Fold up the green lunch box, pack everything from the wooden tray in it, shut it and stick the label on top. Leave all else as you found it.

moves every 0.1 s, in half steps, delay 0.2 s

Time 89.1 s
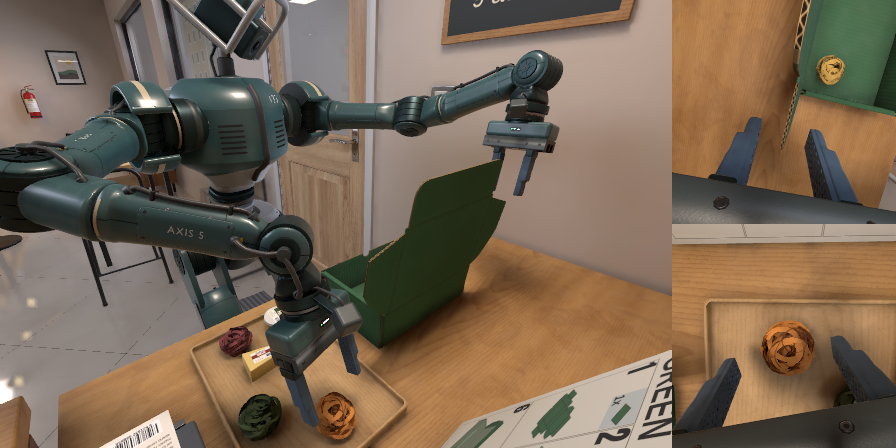C524 R494596324522596484440500420081e409525337 L578549397482597484438502579041e546517463

R502530500
R500516498
hold
hold
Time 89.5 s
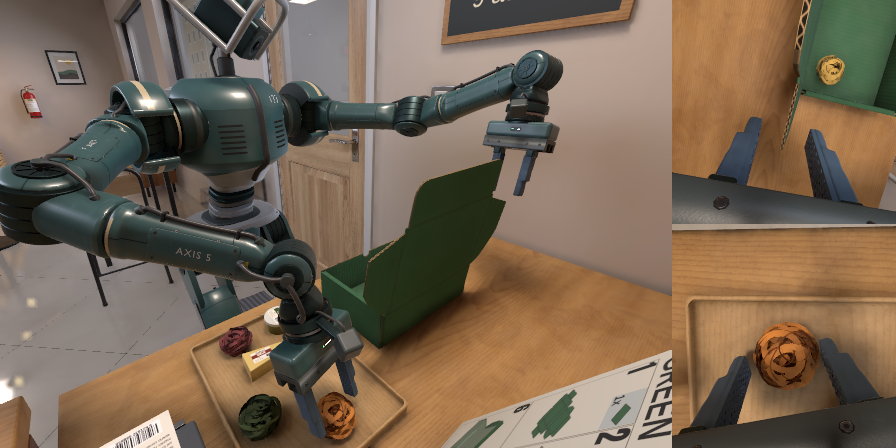C524 R494604324522596484440500420063e410529337 L578549397482597484438502579041e546517463

R500500502500500500488
hold
R500500500
hold
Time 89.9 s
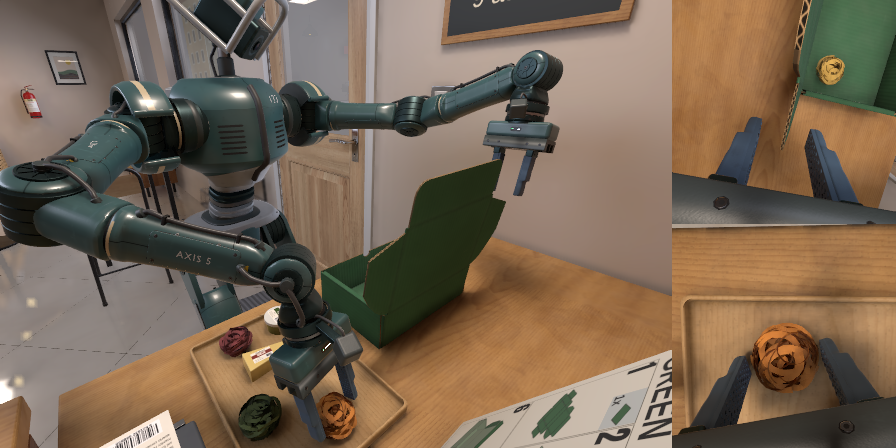C524 R494604323522596484440500420061e410529338 L578549397482597484438502579041e546517463

R500500500500502500496
hold
hold
hold
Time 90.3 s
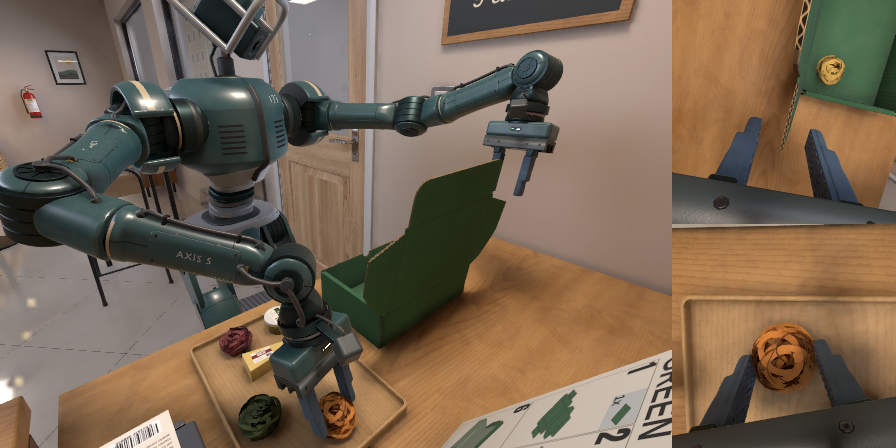C524 R494604323522596484439500420053e410529338 L578549396482597484438502579041e546517463

R500478500
R498454502
R489430511e477464492
R478420526500502500500e467458491
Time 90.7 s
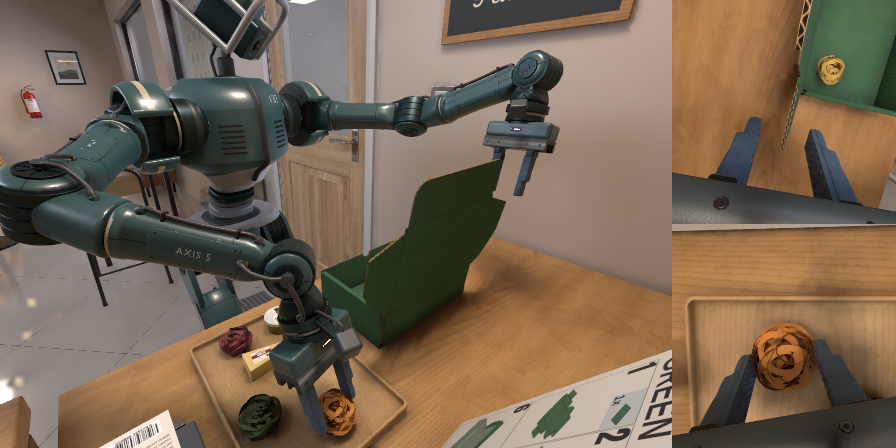C524 R494601324522596483439500421053e410528337 L578549396482597484438502579041e546517463

R460436551500508500500e454466492
R450462574502512500500e454478494
R460480591502512500500e478488498
R484482599502512502500e510494501
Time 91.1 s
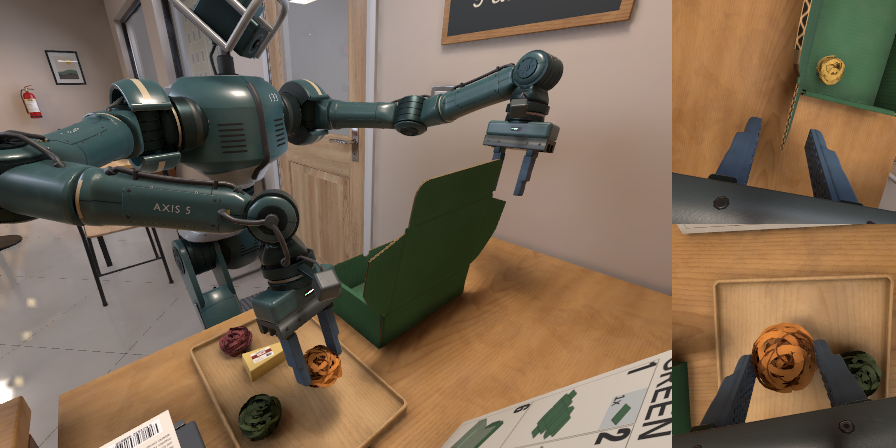C524 R488587331522596482436500423053e403521336 L578549397482597484438502579041e546517464

R511484603502512502500e544496504
R529488603502512500500e568496508
R548490594500512500500
R561492585500512500500
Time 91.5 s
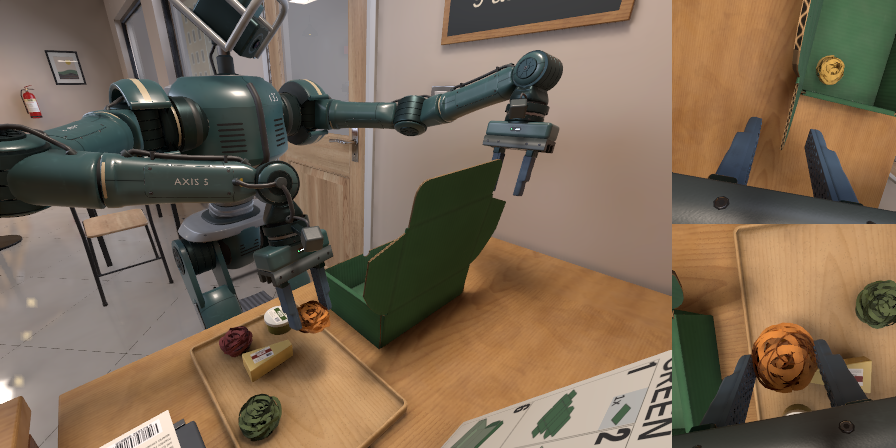C524 R486583352520596481429500429053e404519336 L578549397482597484438502579041e546517464

R578492571502510500500
R589498558502508500500
R596502546502506500500e600504549
R593512540500506498500e590504552
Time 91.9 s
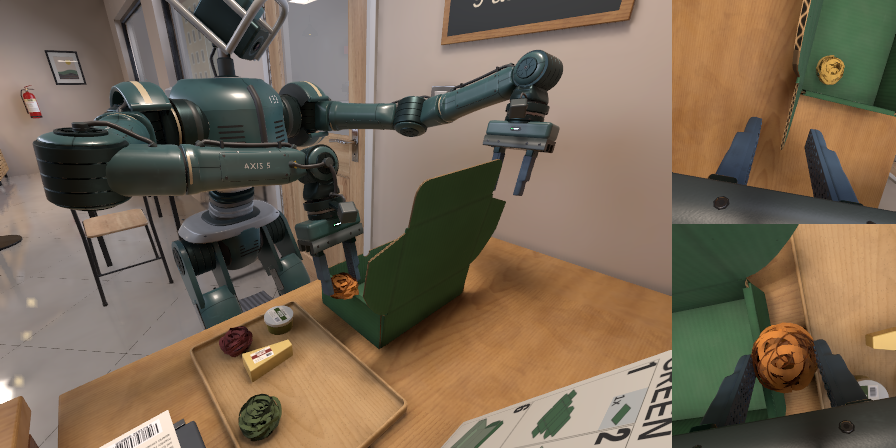C524 R503582370518596479423500436053e429520343 L578548397482597484438502579041e546517463

R574542526
R551576510500502498500
R528590496
R513582491
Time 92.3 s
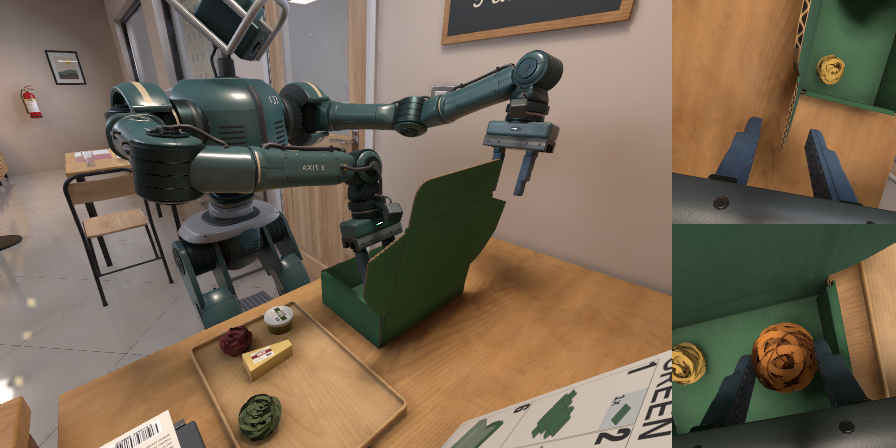C524 R519590377517596479421500438053e444525352 L578548397482597484438502579041e546517463

R503562492
R500542496498500500514
R500520498498500500511
R500506500
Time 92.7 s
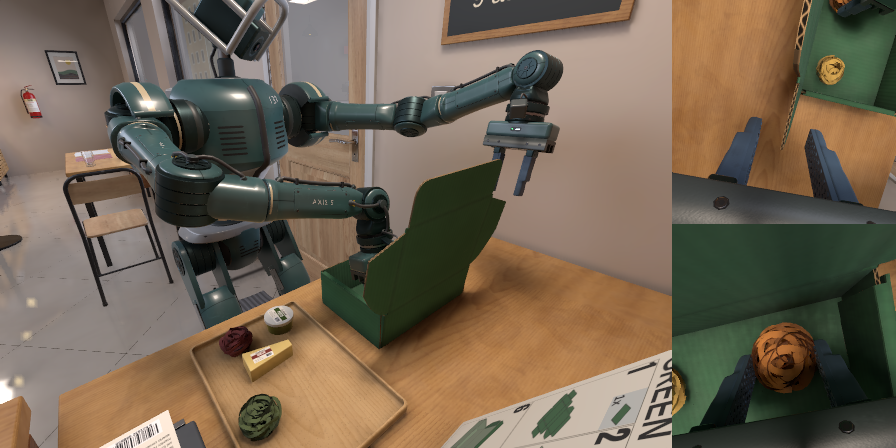C524 R520604375517596479421500438054e445532355 L578549396482597484438502579041e546517463

hold
R500500500
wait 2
R498480502e498484496
R496456506e499468492
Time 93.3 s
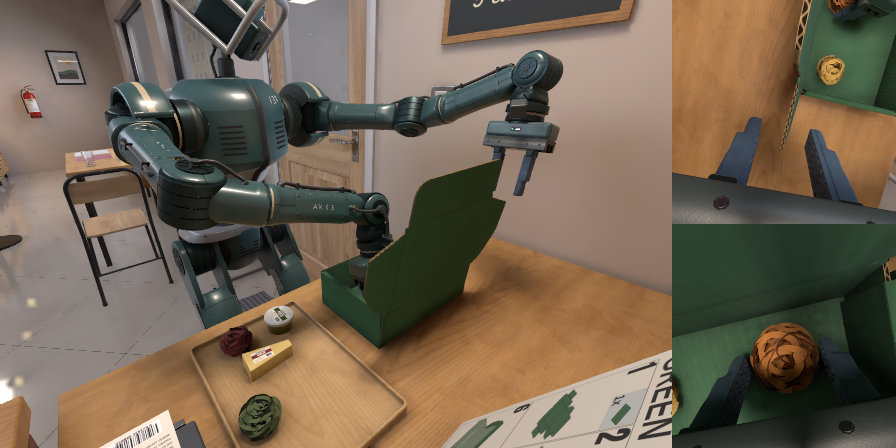C524 R520605375517596478421500438064e445533355 L578549397482597484438502579041e546517463

R491424507
R483406509502500500518
R456414494502496500500
R426438476500492500500
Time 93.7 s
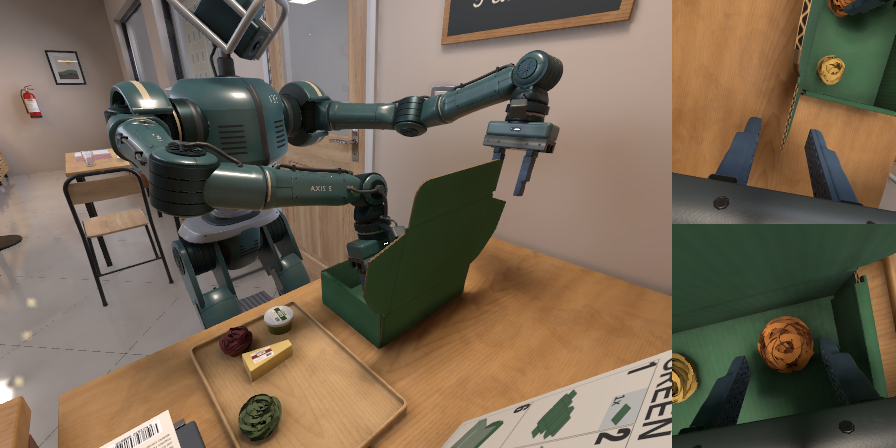C524 R519593377518596478421501438064e445527354 L578549397482597484438502579041e546517463

R405468458500488500500e408476444
R398492447500486502500e394486447
R399508435500486502500e385490454
R406514424500488502500
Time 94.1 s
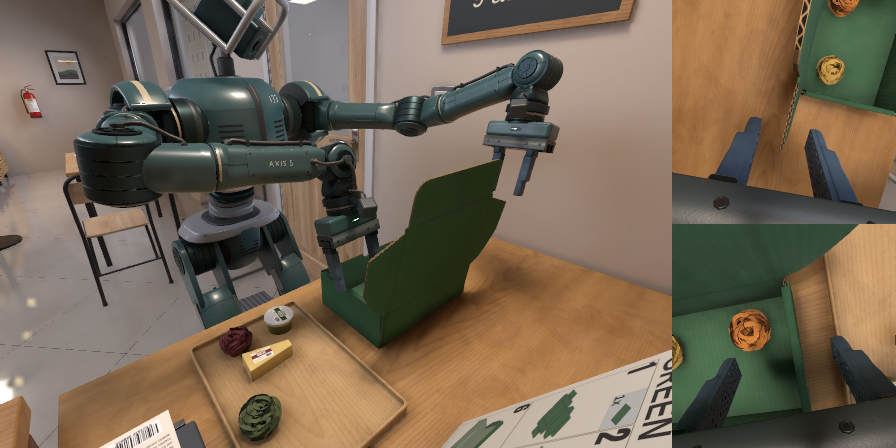C524 R503582371520596480426501433082e431520344 L578548396482597484438502579041e546517463

R419518413500488502500
R432522404500488502500
R438524398498490500500
R440524397498492500500e414498499
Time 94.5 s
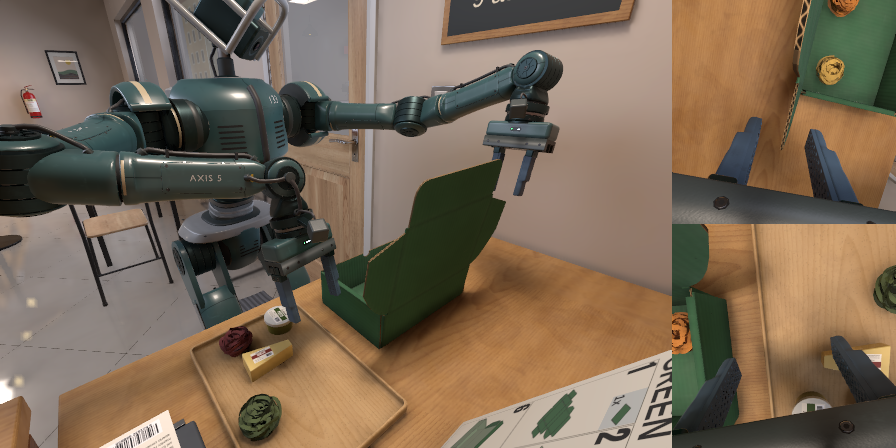C524 R485584354521596482432501426082e407519336 L578548397482597484438502579041e546517463

R442524399498492500500
R448522407500492500500
R458518426500494500500
R472512449500496500500
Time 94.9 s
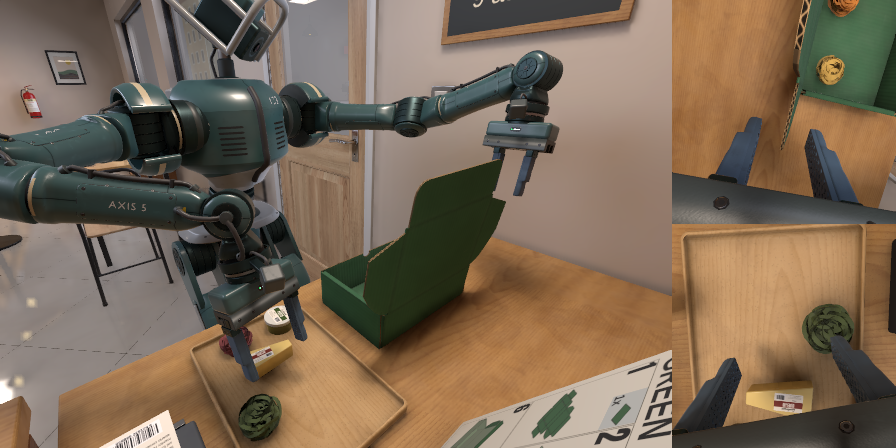C524 R471590330522596483438501422082e386520336 L578549397482597484438502579041e546517463

R486506475
hold
hold
hold
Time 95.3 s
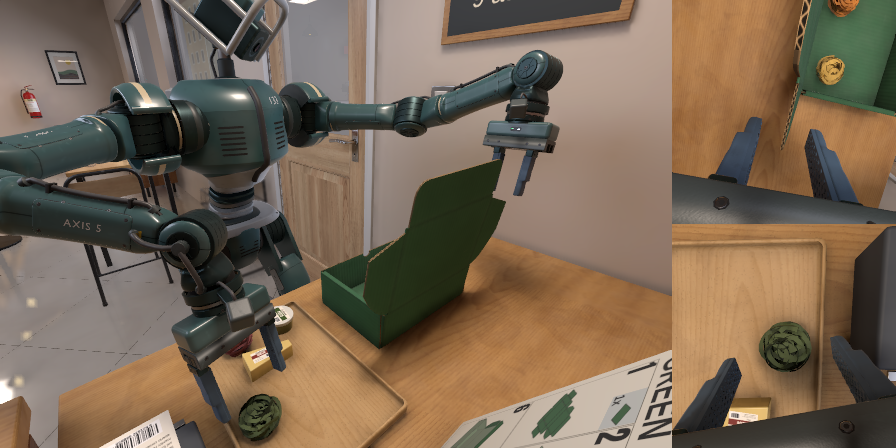C524 R467592323522596484440501420082e382521336 L578549396482597484438502579041e546517463

hold
R500512500
R502526502500500500481
R502540502
R500544502
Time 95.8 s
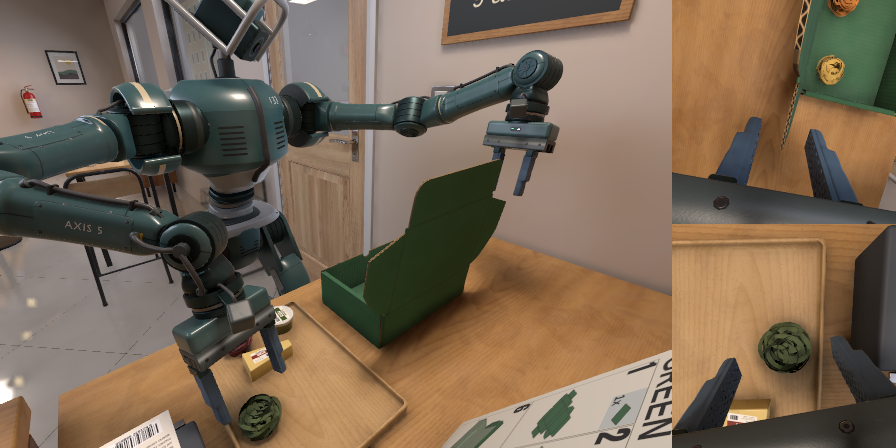C524 R467593323522596484439501420082e382521336 L578549397482597484438502579041e546517463

R500538500
R500528500
R500516500498500500500
hold
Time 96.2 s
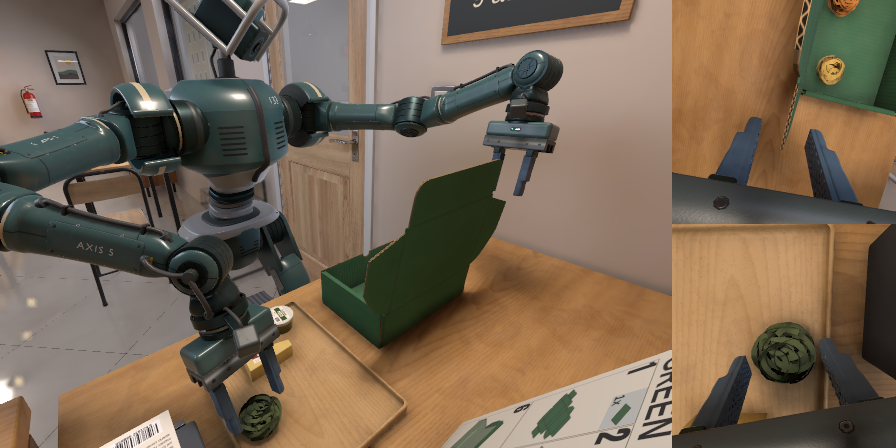C524 R468602324522596484439501420063e384525336 L578549396482597484438502579041e546517463

R500500500
R500498498500500500488
hold
R500500500
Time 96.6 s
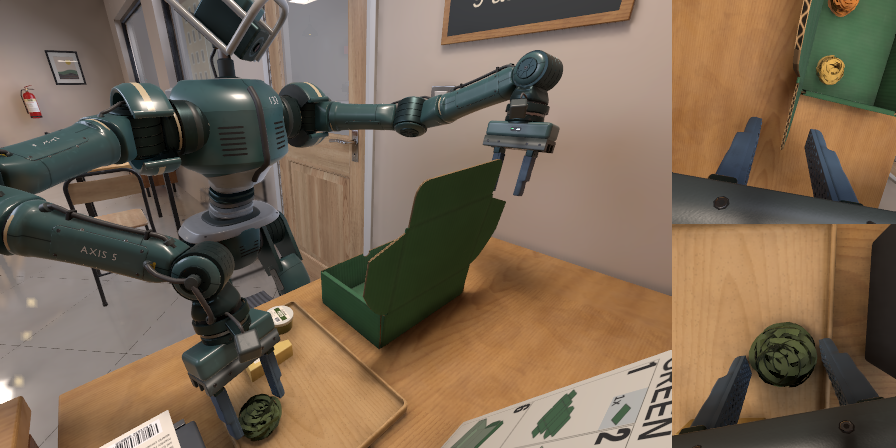C524 R467603324522596483439500420059e384525336 L578549397482597484438502579041e546517463

hold
hold
hold
R507484513500500500497e506488499
R516466527
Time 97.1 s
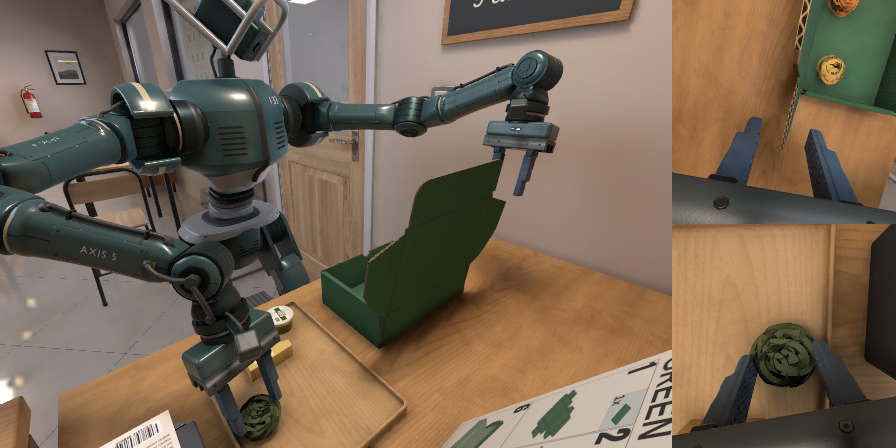C524 R467603324522596483439500420052e384525336 L578549397482597484438502579041e546517463

R526446546
R533436561
R542438574
R547450582500502502500
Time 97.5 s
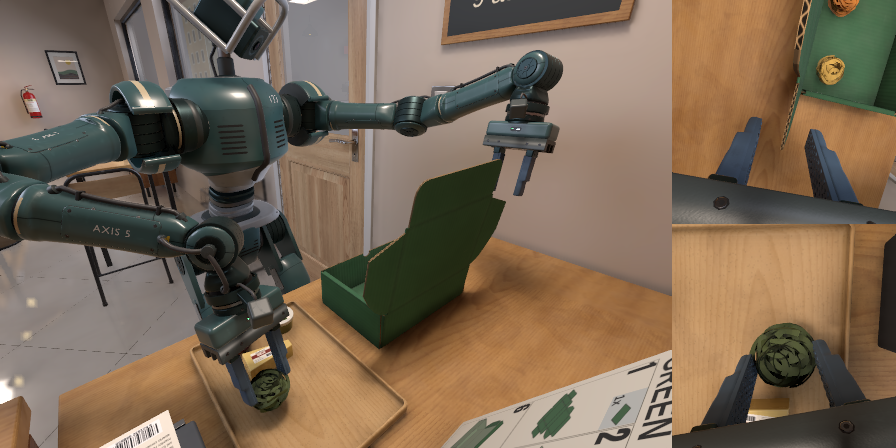C524 R471595331523596483439500420051e386522336 L578549396482597484438502579041e546517463

R551466589500504502500e574486498
R553476591500506502500e580486501
R552482593500506502500e592490508
R552486593500504502500
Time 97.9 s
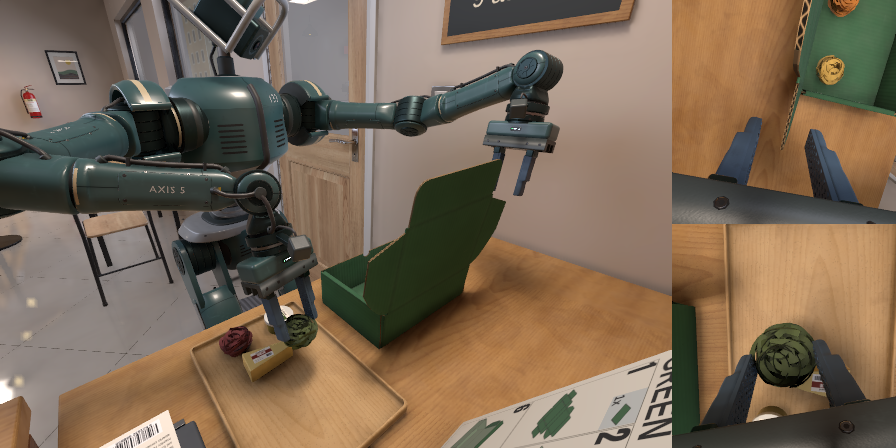C524 R481585348521596482438499422051e397519335 L578548396482597484438502579041e546517463

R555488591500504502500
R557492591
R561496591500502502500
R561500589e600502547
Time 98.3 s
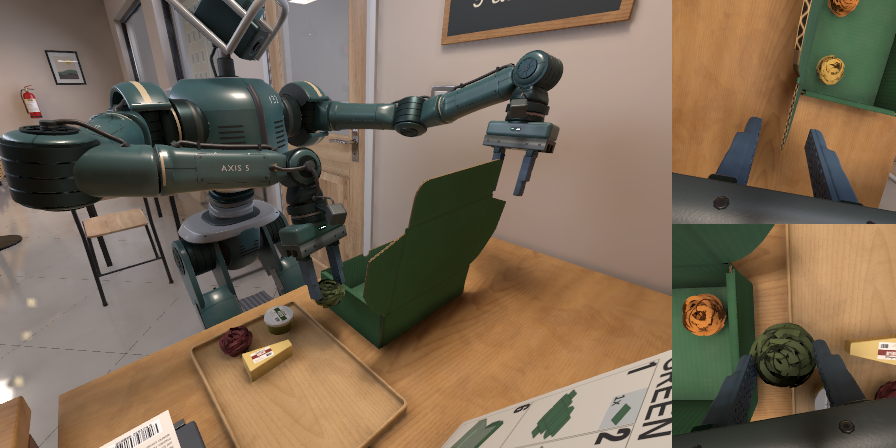C524 R493582368519596480435497424051e416518338 L578549396482597484438502579041e546517463

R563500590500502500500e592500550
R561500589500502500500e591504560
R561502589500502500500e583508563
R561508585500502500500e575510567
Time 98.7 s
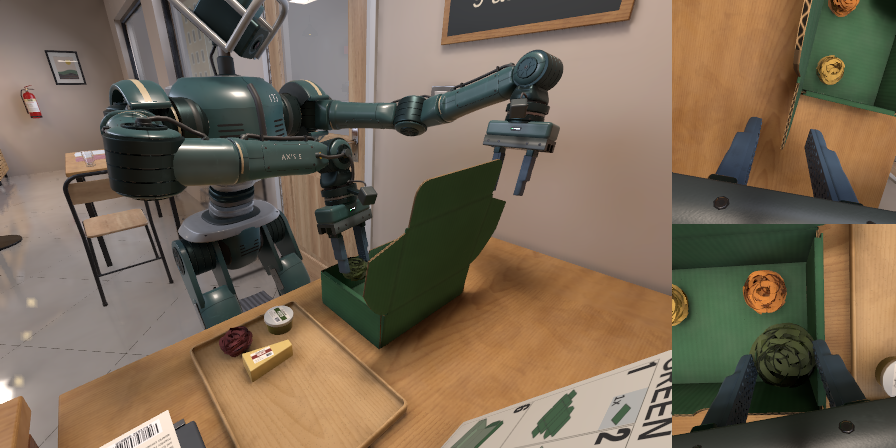C524 R506582387518596480434497425051e437519347 L578549397482597484438502579041e546517464

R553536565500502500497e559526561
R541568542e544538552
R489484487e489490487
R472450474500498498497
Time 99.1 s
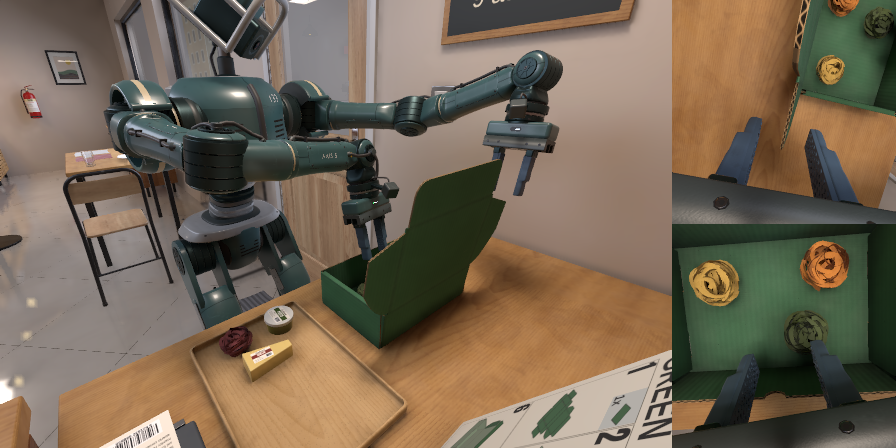C524 R517587403517596479432496426046e454522361 L578549397482597484438502579041e546517464

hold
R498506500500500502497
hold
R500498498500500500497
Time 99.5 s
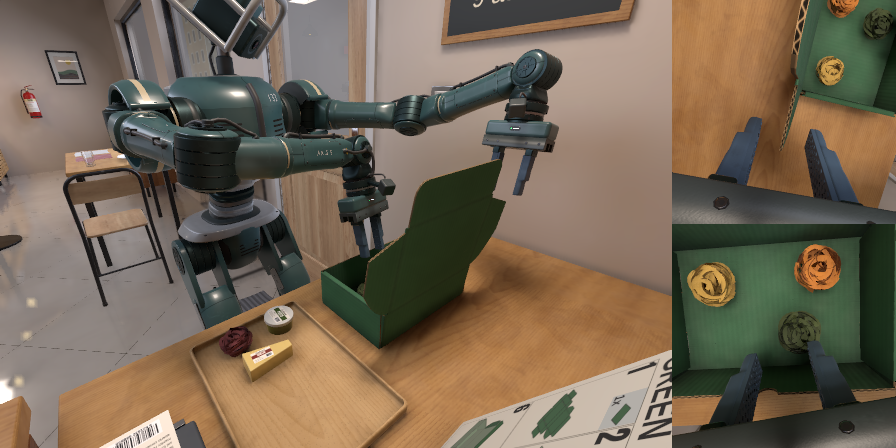C524 R515583401518596479433496426040e452521360 L578548396482597484438502579041e546517464

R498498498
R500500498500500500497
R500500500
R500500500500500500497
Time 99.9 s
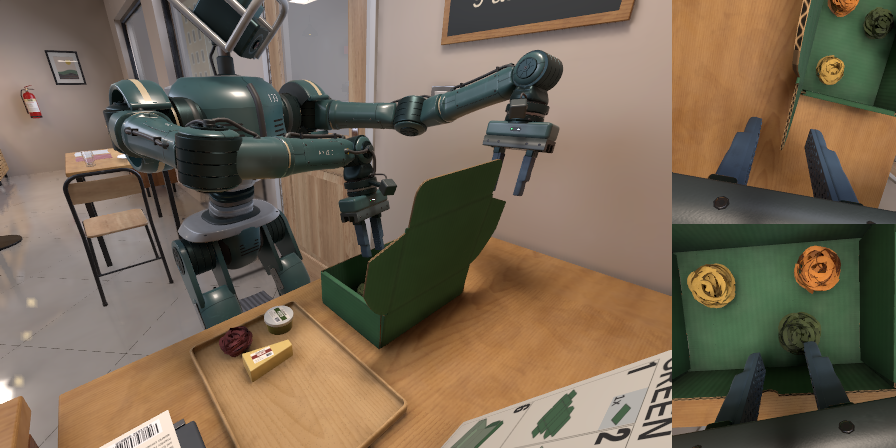C524 R515583401517596479433496426034e452521360 L578549397482597484438502579041e546517464

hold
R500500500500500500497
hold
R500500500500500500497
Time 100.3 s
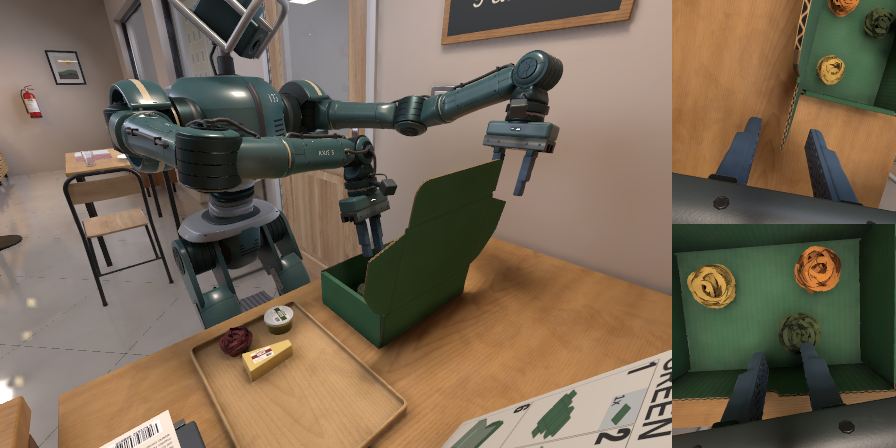C524 R515583401517596479433496426028e452521360 L578549397482597484438502579041e546517464

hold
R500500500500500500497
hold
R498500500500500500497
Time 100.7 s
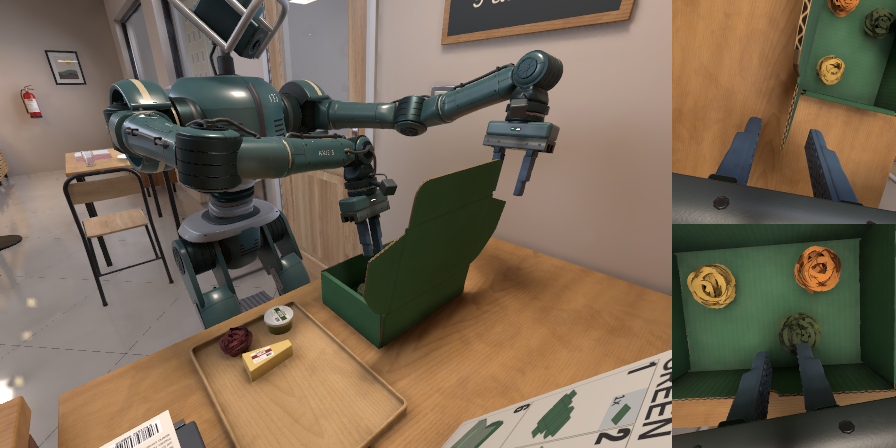C524 R515583401517596479433496426022e452521360 L578549397482597484438502579041e546517464

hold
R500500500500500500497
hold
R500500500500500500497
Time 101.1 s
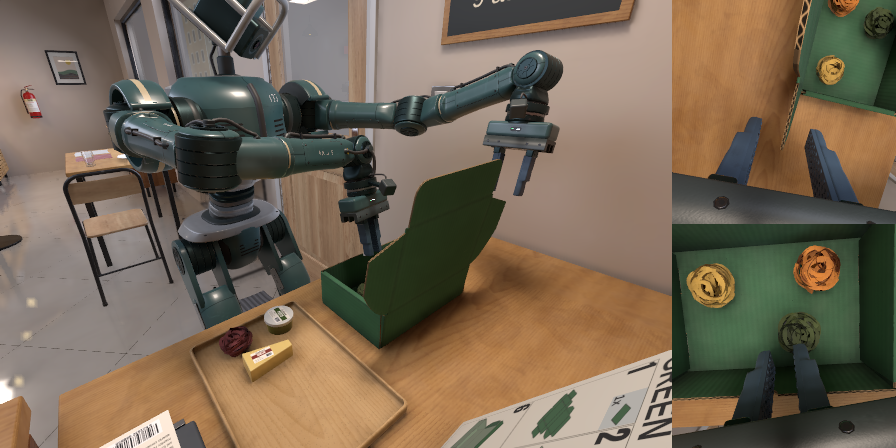C524 R515583401517596479433496426016e452521360 L578549397482597484438502579041e546517464

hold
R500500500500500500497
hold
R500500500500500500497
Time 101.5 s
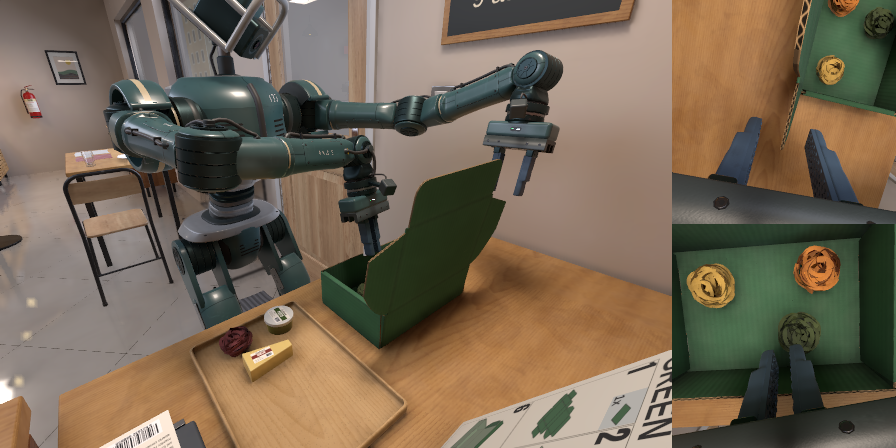C524 R515583401517596479433496426010e452521360 L578549397482597484438502579041e546517464

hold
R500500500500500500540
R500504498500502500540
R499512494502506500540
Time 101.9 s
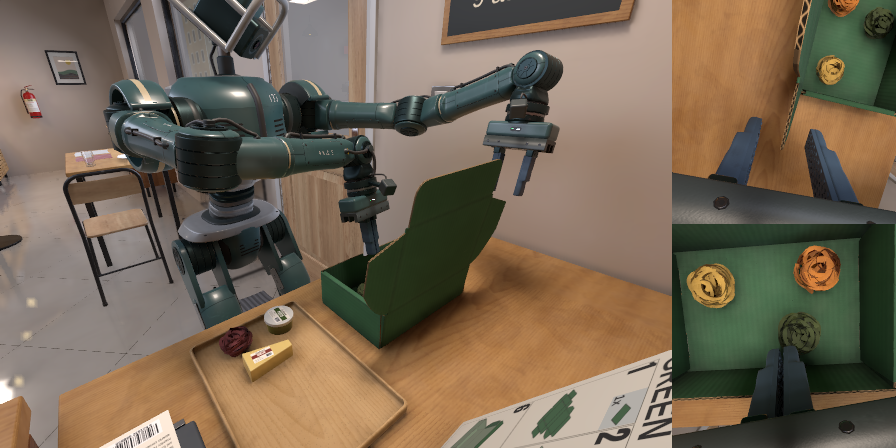C524 R515583401517596479433496426003e452521360 L578549397482597484438502579041e546517464

R497520490502508498540
R497522488502508498540
R497522490502510498540
R497522490502510500540
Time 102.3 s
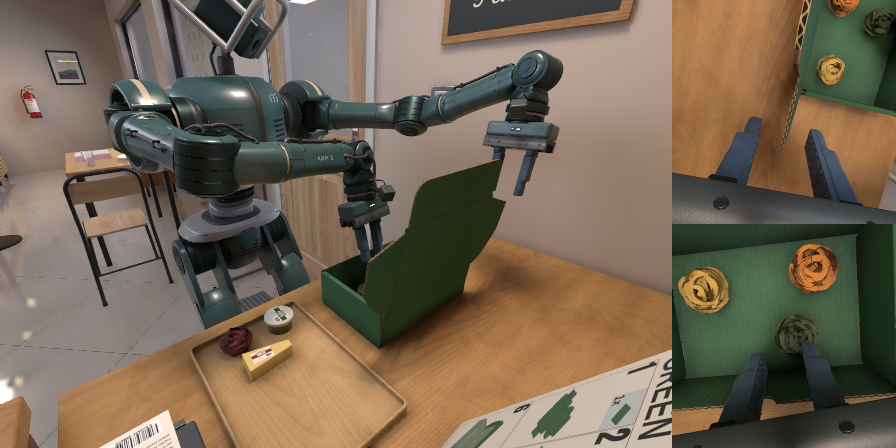C524 R515586399517596479429497429038e451522359 L578549396482597484438502579041e546517464

R495522490502510500500
R497520490502510498500
R497520490502510498500
R497520490502510500500
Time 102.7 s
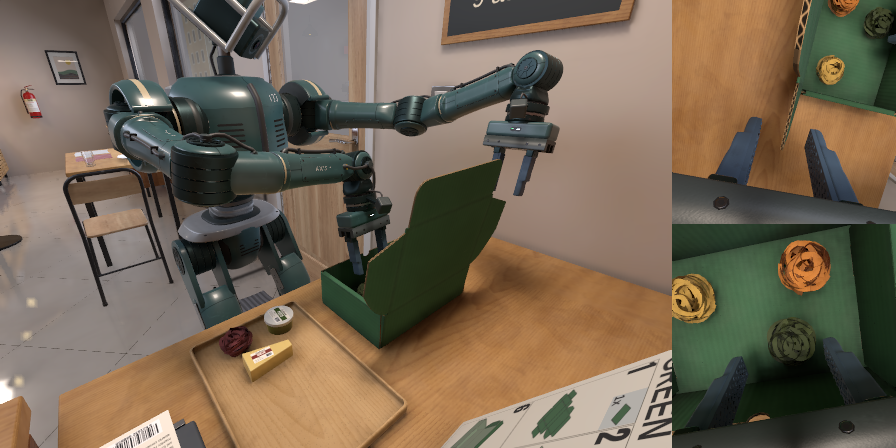C524 R514590397516597480425498434074e450525358 L578549397482597484438502579041e546517464

R499514492
hold
hold
hold
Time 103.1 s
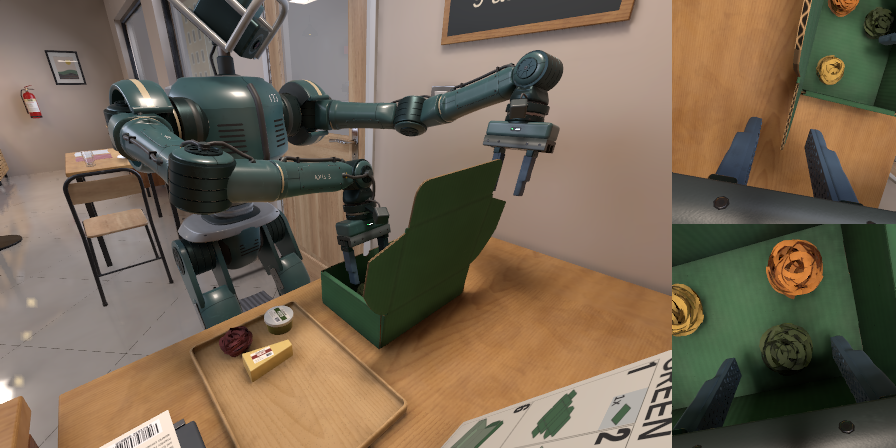C524 R513594395515597480421499439082e449528358 L578549396482597484438502579041e546517464

hold
R500514500
R500528500500500498481
R502538498e503514506
R502542496
R500538498
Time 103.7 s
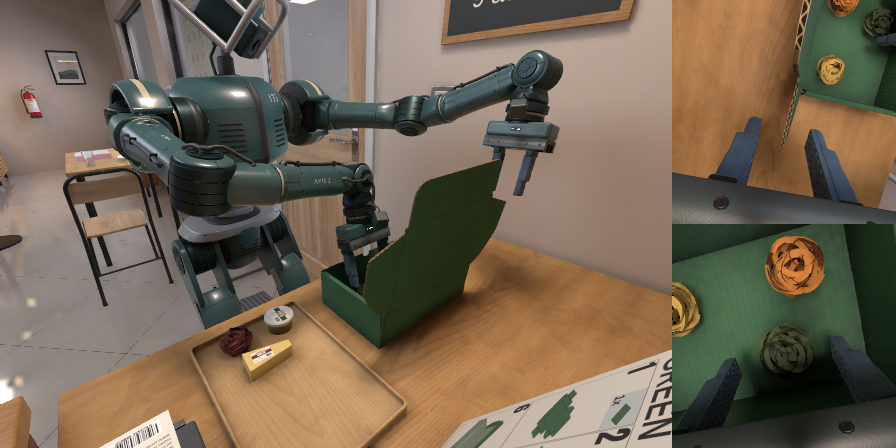C524 R513597395516597480421500439077e449530358 L578549397482597484438502579041e546517464

R500530500
R500514500
hold
R500500500
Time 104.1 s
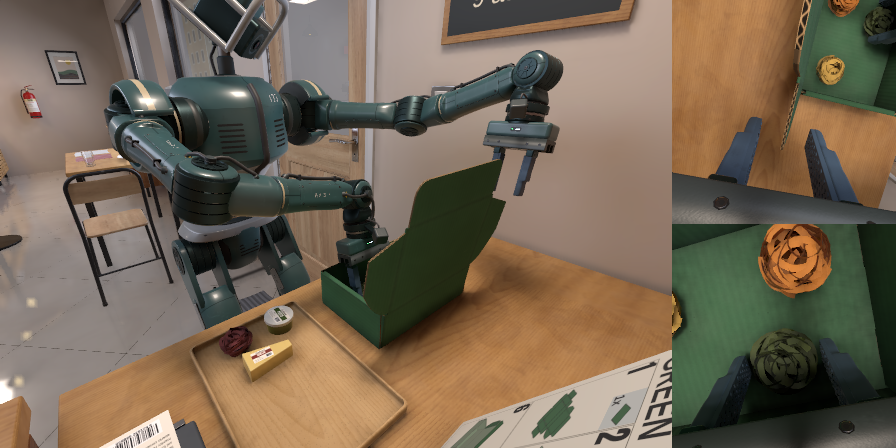C524 R514605395516597480421500439063e449533359 L578549396482597484438502579041e546517464

R500500500500500500488
hold
R500500500
R500500500500500500494
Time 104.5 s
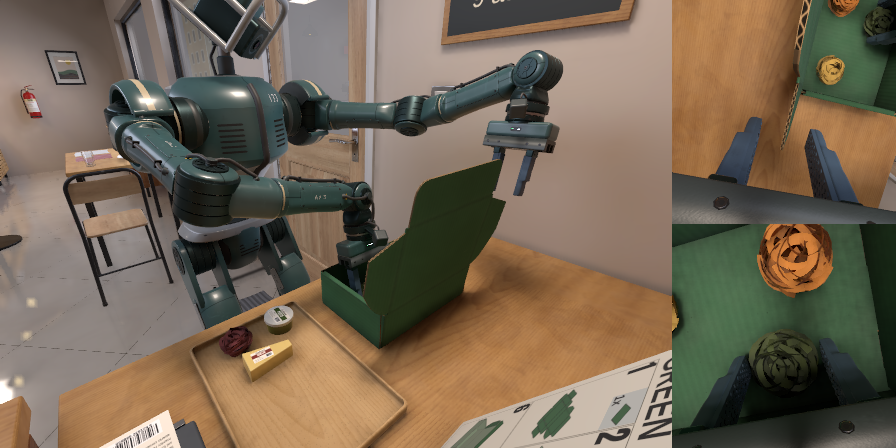C524 R514605395516597480421500439061e449533359 L578549396482597484438502579041e546517464

hold
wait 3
R502484502500500500507
R503468506500498502500
R516470521498488504500
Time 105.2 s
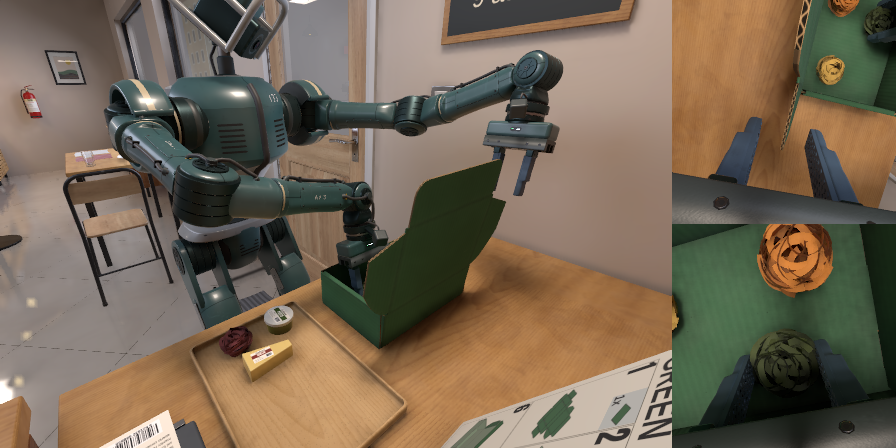C524 R514605395516597480421500439054e449533359 L578549396482597484438502579041e546517464

R527484536496478504500
R527502538496478504500
R522516530498484504500
R511524517498490502500
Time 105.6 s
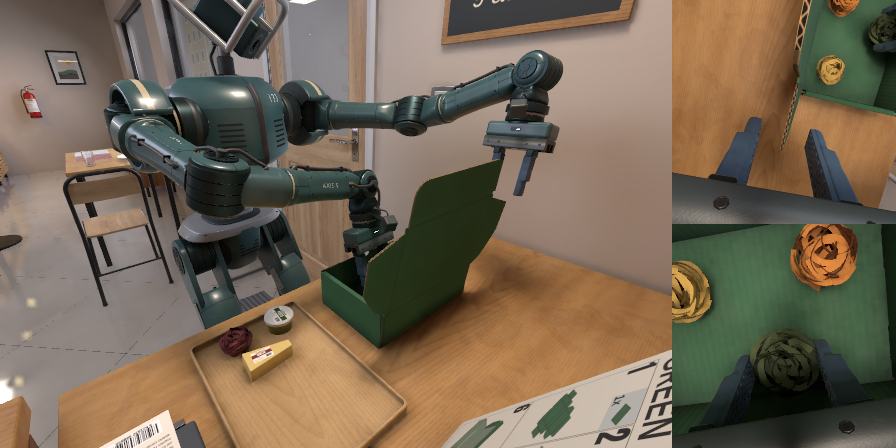C524 R518600400516597480428497431054e452531362 L578549397482597484438502579041e546517464

R503526506500496500514e507506511
R500518500500500500511
R500506498500500500500
R500500500
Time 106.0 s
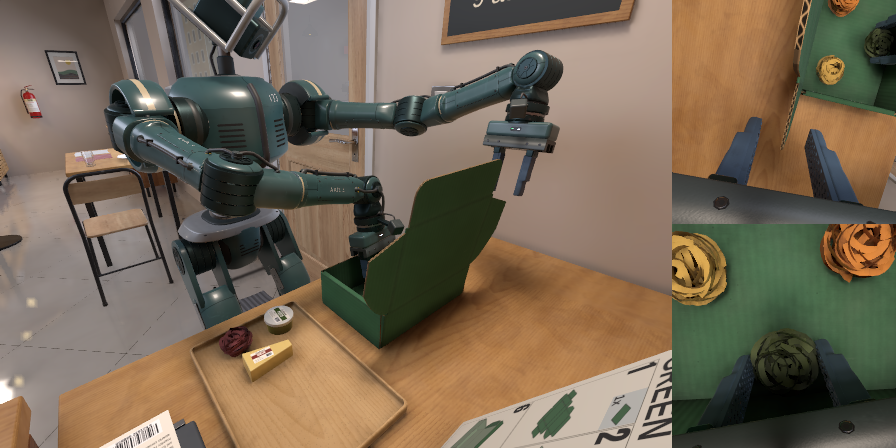C524 R520605403515597480432495427060e456533367 L578548396482597484438502579041e546517464

hold
hold
R498480502
R496456504
R493424507
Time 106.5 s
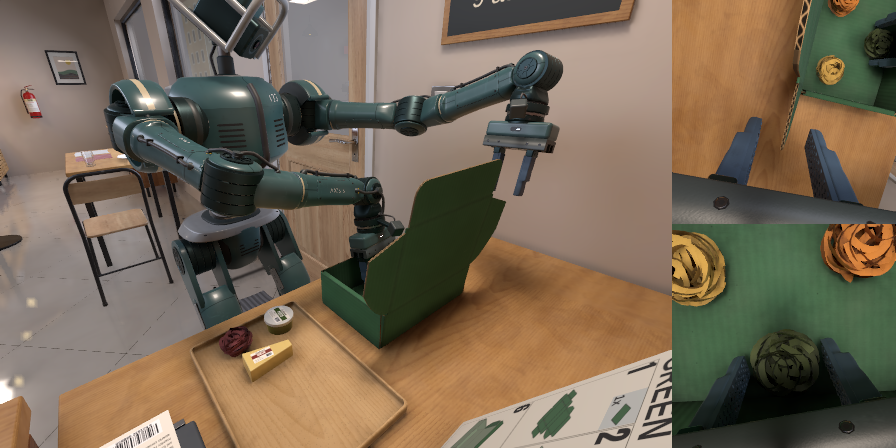C524 R520605403515597480432495426065e456533367 L578549396482597484438502579041e546517464

R488404505500500500517
R461412485500496500500
R435436460502492500500e447458437
R415466441502488500500e424470425
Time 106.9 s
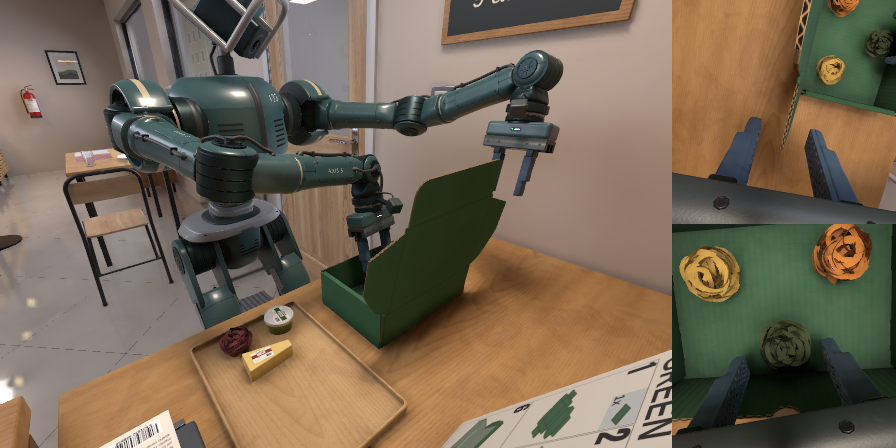C524 R518590404516597480433495426070e455526364 L578549397482597484438502579041e546517464

R406490430500488500500e404482422
R404502426500488500500
R404502426502486500500
R400510429502484500500
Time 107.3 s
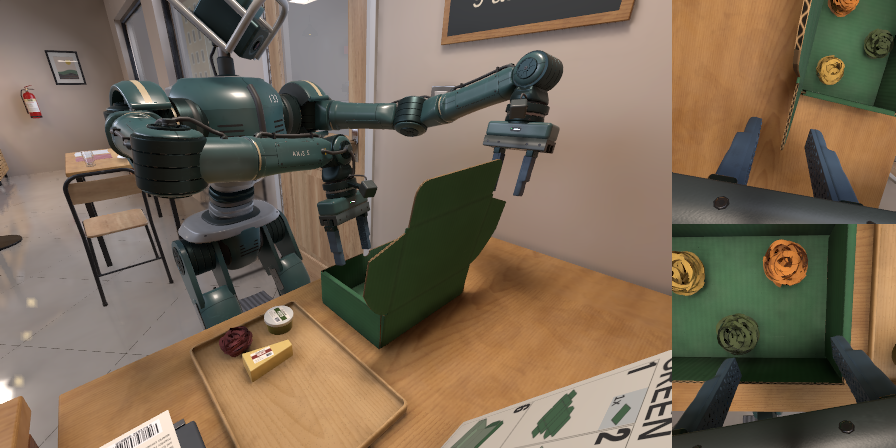C524 R502582393518597481438496421082e440519349 L578549396482597484438502579041e546517463

R401518437502482498500
R402534450502478498500e372504473
R409542462502476500500
R430538476500480500500
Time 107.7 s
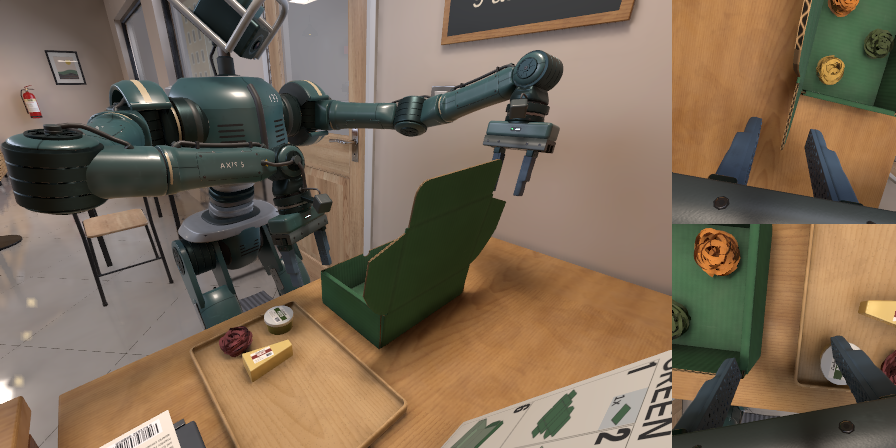C524 R481583378521597485448498415082e413520337 L578549396482597484438502579041e546517464

R453528486500486500500
R476516494500492500500
hold
hold
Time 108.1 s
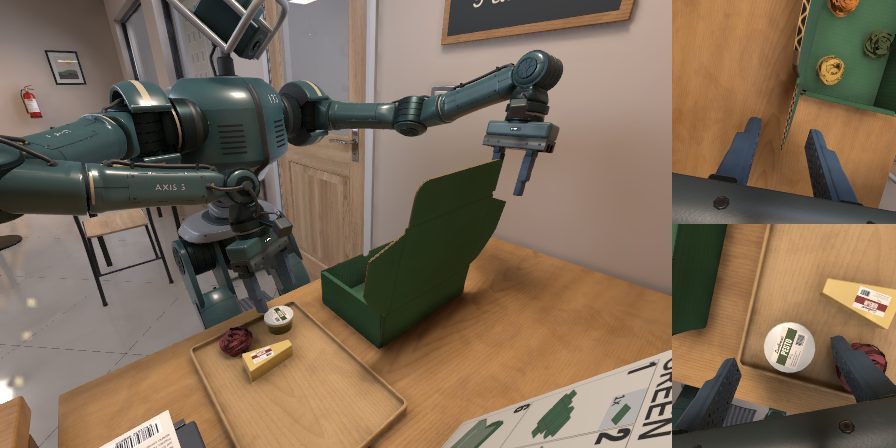C524 R465591372524597490462500408082e392522335 L578548396482597484438502579041e546517463

hold
R500514500
R500528500500500500484
R502538500
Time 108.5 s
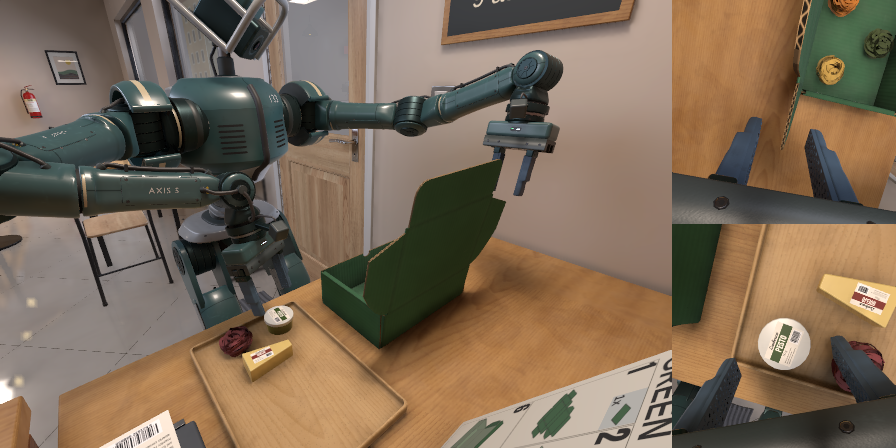C524 R465592372524597490462500407082e392522335 L578549397482597484438502579041e546517463

R504542498
R500538500
R498530500
R500516500
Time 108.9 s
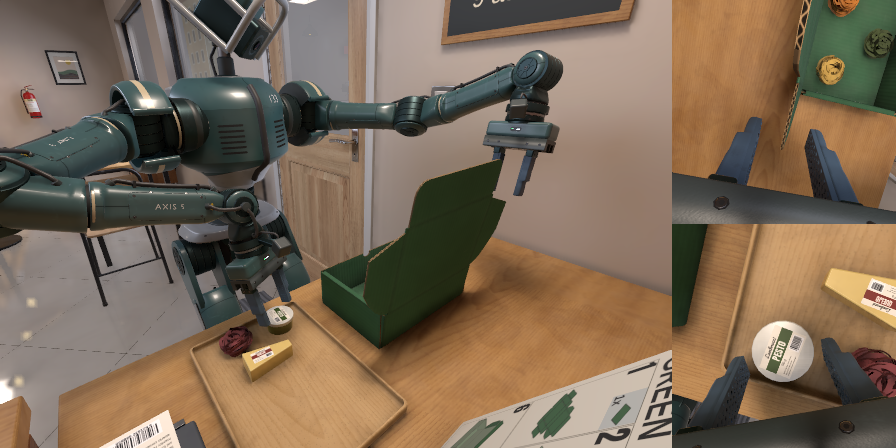C524 R465600372524597490462500407066e393526336 L578549397482597484438502579041e546517463

hold
hold
R500498500500500500488
hold
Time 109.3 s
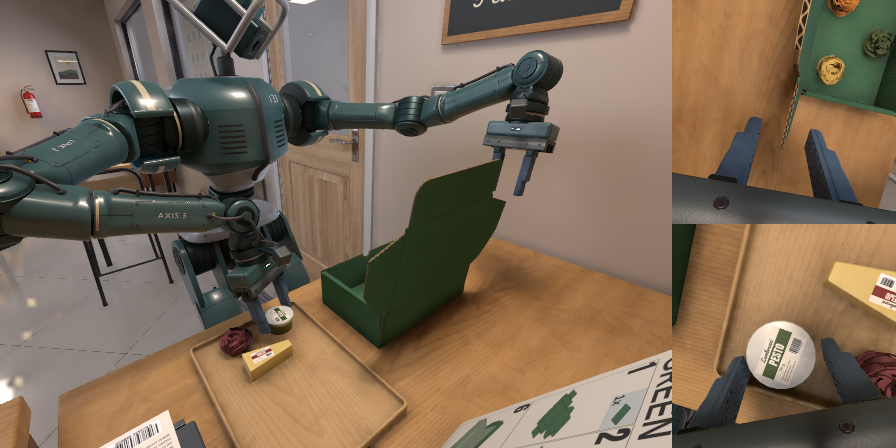C524 R465603372524597490462500407066e393528336 L578549397482597484438502579041e546517463

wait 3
R500500500500500500497
hold
hold
R500478500
R504452500e498470496
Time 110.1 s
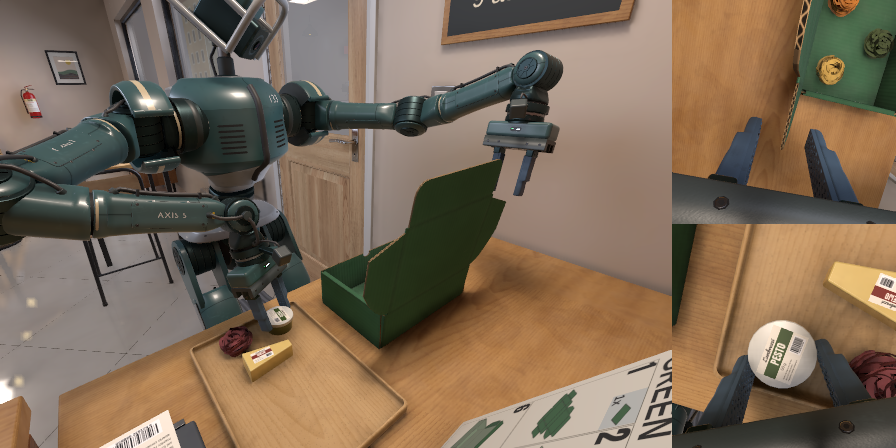C524 R465603372524597490462500407056e393528336 L578549397482597484438502579041e546517463

R516426503498500502500
R533414511
R562428521494502505500
R586452529491502507500
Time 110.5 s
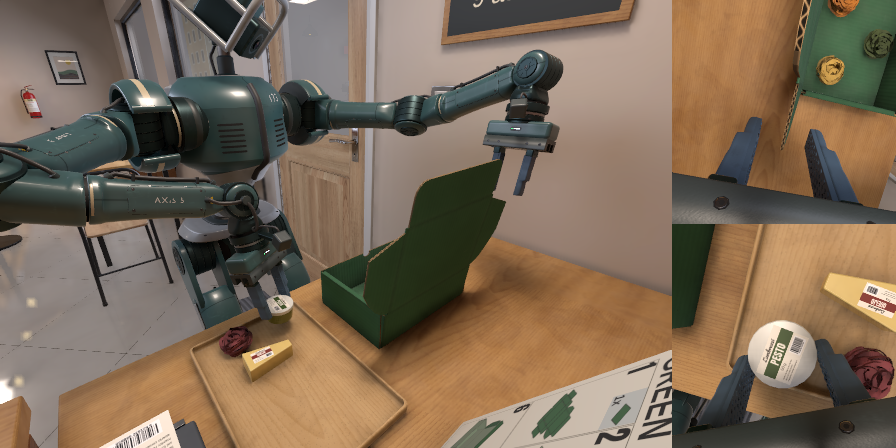C524 R466594372523597490462499407056e394523335 L578548396482597484438502579041e546517464

R597474542493502507500e633480523
R596484550496500504500
R593494558496500502500
R591498564
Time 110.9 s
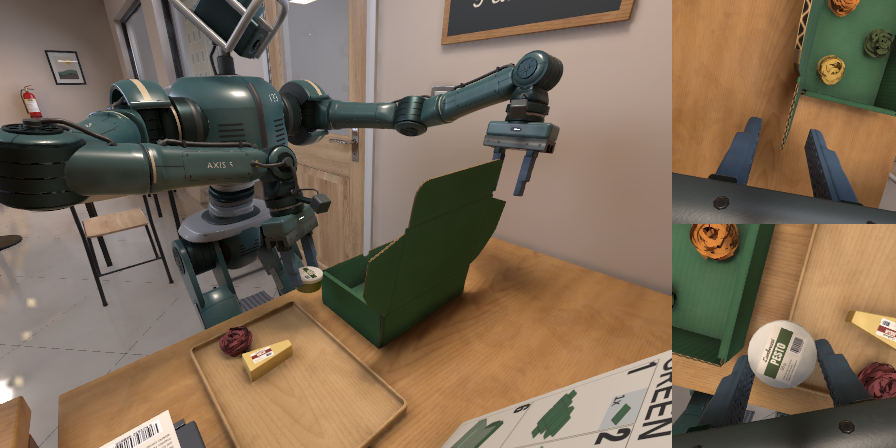C524 R485582380518597484461492408056e423517340 L578549397482597484438502579041e546517463

R591500566498500502500
R591500566
R591500566498500500500e588504574
R591500564498500500500e583500581
